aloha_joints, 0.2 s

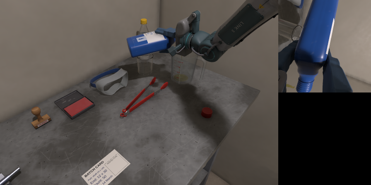R joints 28 59 83 150 50 -76, 834 -327 237, 99 -10 -10, 11 6 99, 64. Torso joints 332. Camera 357 268 548, 55 -54 -63, -72 -70 -3
[0.496, 1.022, 1.452, 2.620, 0.867, -1.329, 0.71, 0.332]

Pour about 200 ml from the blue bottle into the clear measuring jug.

[0.502, 1.034, 1.452, 2.625, 0.915, -1.277, 0.60, 0.332]
